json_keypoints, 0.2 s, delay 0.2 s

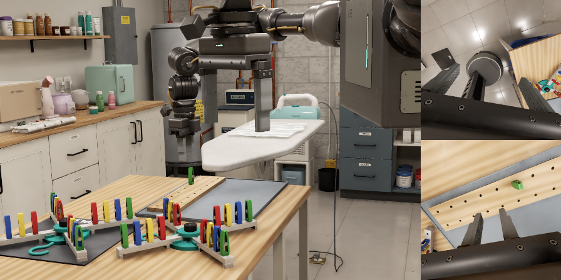R 516 -534 127, 0 1 -100, -48 -88 0, 31. L 383 312 355, 0 0 -100, 60 -80 0, 110. Base. Camera 400 1124 469, 2 -98 -17, -100 -2 -3
{"right": {"points": [516.3, -535.0, 246.5, 528.1, -511.9, 126.6, 503.9, -556.5, 126.4]}, "left": {"points": [383.6, 311.8, 474.8, 422.3, 259.4, 354.9, 344.5, 363.6, 354.8]}, "base": [0.0, 0.0, 0.000]}

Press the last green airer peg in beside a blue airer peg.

{"right": {"points": [507.9, -606.2, 221.3, 516.8, -582.4, 101.3, 498.5, -629.8, 101.3]}, "left": {"points": [383.6, 311.8, 474.7, 422.3, 259.5, 354.8, 344.5, 363.7, 354.7]}}
